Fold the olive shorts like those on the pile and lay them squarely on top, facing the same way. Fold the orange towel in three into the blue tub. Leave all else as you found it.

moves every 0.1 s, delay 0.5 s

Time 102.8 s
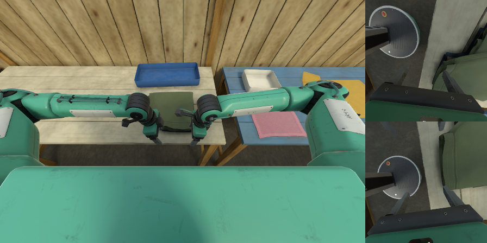C558 R509636312479598499497500600086e614578319 L473636315520598500499500600090e370577307 E500558

R507485513501491497496 L496493501500500501497
R507485513501491497500 L496493501
R507485514500491498497 L496493501500500501497
R506485515500490498500 L495492500
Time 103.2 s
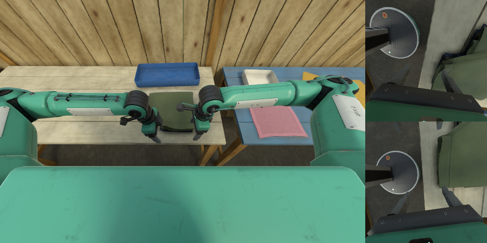C558 R512630317482598498487500599080e615573319 L472634315519598500499500600081e369575307 E500558

R505486516501489498496 L495492500500500501496
R505488517501489497500 L495492501500500502500
R504489518501488497497e496487504 L496492501500500502497
R504490519501486498500 L496492501
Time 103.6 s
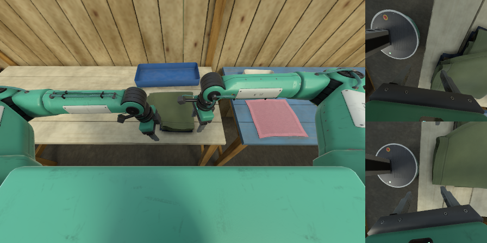C558 R515624323486599497474499596073e616567319 L470631316518598500500500600075e368573307 E500558

R503490519502485499497 L495492501500500501496
R503491519502484499500 L495491501
R503491520501484499497 L495492501501500501497
R503491521501485499500 L495492501
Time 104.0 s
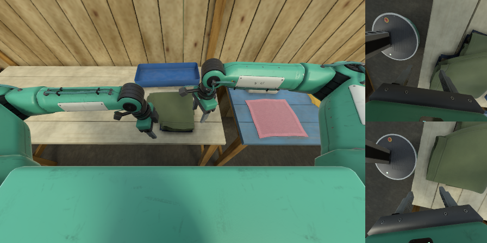C558 R517618331490599495458500591066e615563320 L468628317516599499500501600068e367571306 E500558

R502492520502485499496 L495492501500500501496
R502492520502485499500 L496492501500500502500
R502493521502485499500 L496492501500500502497
R502494521502485499500 L496492501
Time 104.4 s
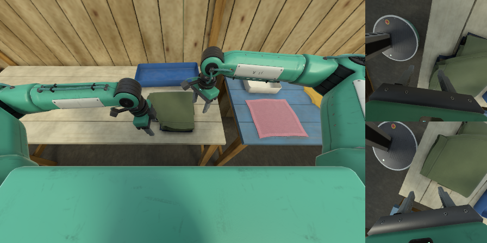C558 R518614340493600496437499578060e614558321 L466624318515599500500500600061e366569305 E500558

R502494520501486499495 L495493500500500501497
R502494520501486499500 L496493500500500501500
R502496519502487499500 L496493501500500501500
R502497518502488499500 L497493501
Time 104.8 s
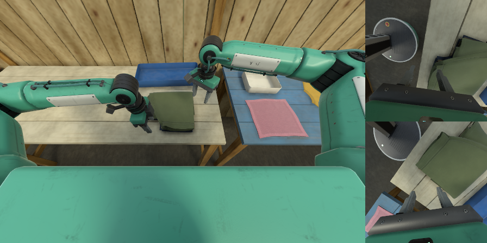C558 R519611350495600496421499561056e611556323 L463621318512599500500500600054e365566305 E500558

R501497517501489499496 L497494500500500501496
R501497516501490499500 L497494500e500492500
R501498515501490499500 L497494500500500501500e500494500
R501499513501491499500 L498495500e500497500
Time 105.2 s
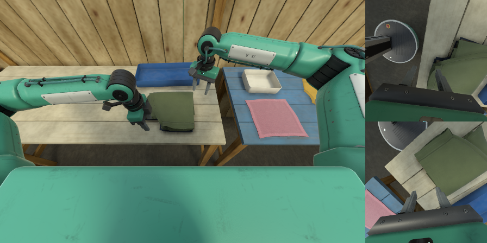C558 R520609359497600497409499542051e608555324 L461618319511599500500500600051e364564304 E500558

R501499511501493500500 L498496499e500500499
R501498506501496500500
R500499501501499500497 L500499499500500500497
R500500499501500500497
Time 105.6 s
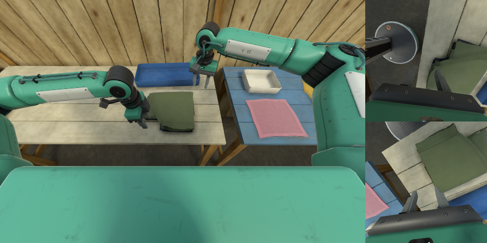C558 R520608367499600499403500526047e605554326 L460616320510600500500500600047e363562303 E500558

hold
R501499498500500500500
hold
L501499499
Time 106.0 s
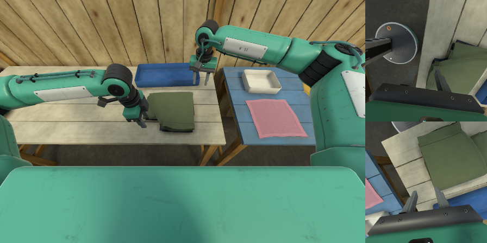C558 R520609372500600500401500517047e603554327 L459615320509600500500500600047e363562302 E500558

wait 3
B500502500
B500506500
B501511500
B501515500
B501519500
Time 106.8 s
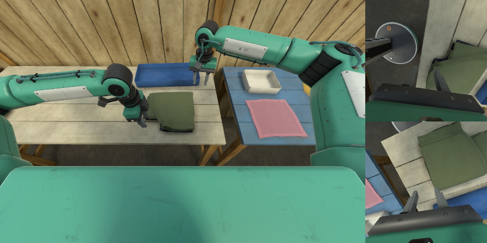C558 R520609371500600500401500517044e603554327 L459615320509600500500500600044e363562303 E500558

B502523500
B502527500
B502531500
R499499499 B502535500
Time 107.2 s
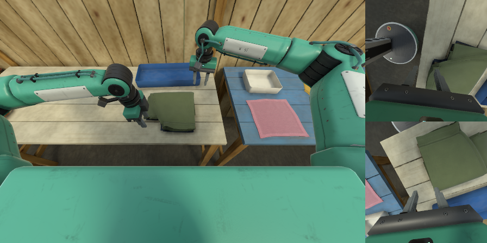C558 R520609371500600500401500517044e602554327 L459615320509600500500500600044e362562303 E500558

B503539501
B503543501
B503545500
B503549500
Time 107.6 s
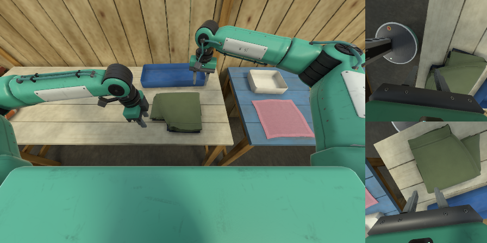C558 R520609371500600500401500517044e603554327 L459615320509600500500500600044e362562303 E500558

B504552500
B504556500
B504558501
B504560501
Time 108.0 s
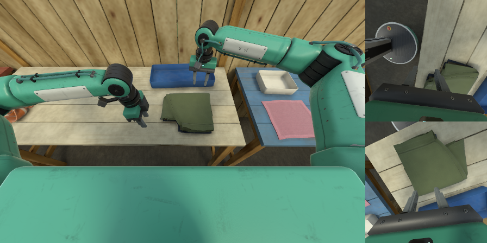C558 R520609371500600500401500517044e603554327 L459615320509600500500500600044e362562303 E500558

B504563500
B504566500
B505566500
B505569501
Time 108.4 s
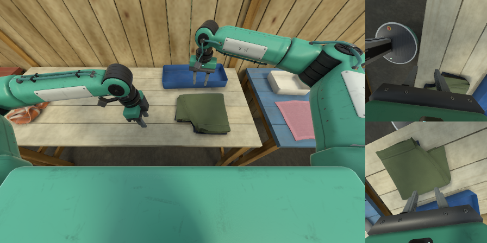C558 R520609371500600500401500517044e603554327 L459615320509600500500500600044e362562303 E500558

B505570501
B504571500
B505572500
B505572501
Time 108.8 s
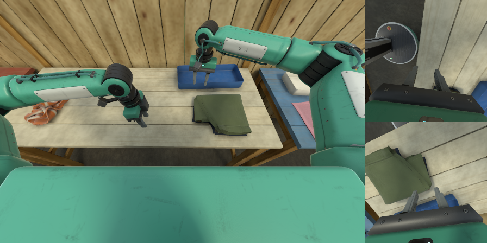C558 R520609371500600500401500517044e603554327 L459615320509600500500500600044e363562303 E500558

B505574501
B505575500
B505574500
B505572501
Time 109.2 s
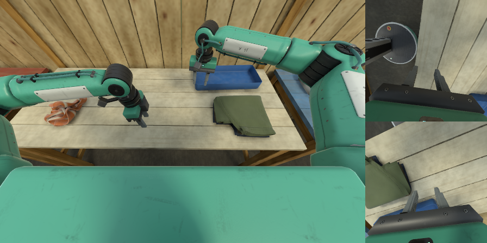C558 R520609371500600500401500517044e603554327 L459615320509600499500501600044e363562302 E500558

B505573501
B505573500
B505570500
B505569500
